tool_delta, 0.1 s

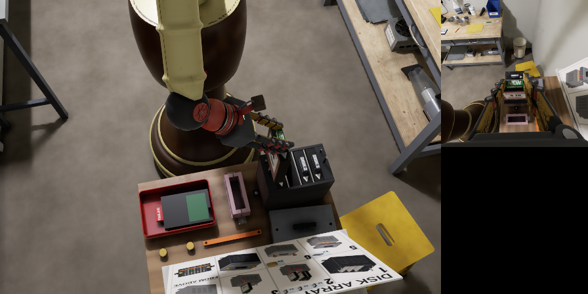R 120 859 433, 69 71 15, 20 1 -98, 43. Base. Camera 1260, -1 90 43, 100 2 0

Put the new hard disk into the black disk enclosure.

R525500537500501500478 B500500500
